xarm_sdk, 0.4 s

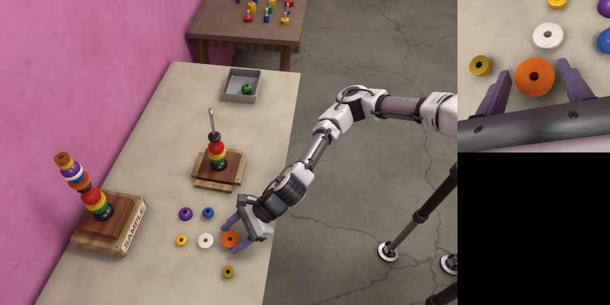R 793 210 766, 64 41 -64, 54 -84 0, 62. Base. Camera 665 562 1612, 18 -60 -78, -98 -20 -7
arm.set_servo_cartesian([793.1, 209.6, 766.0, 179.9, -49.8, 32.7])
arm.set_gripper_position(482)
base.move(0.0, 0.0, 0.0)

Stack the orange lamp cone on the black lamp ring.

arm.set_servo_cartesian([793.0, 209.5, 765.7, 179.8, -49.9, 32.7])
arm.set_gripper_position(304)
base.move(-0.2, -0.2, 0.0)
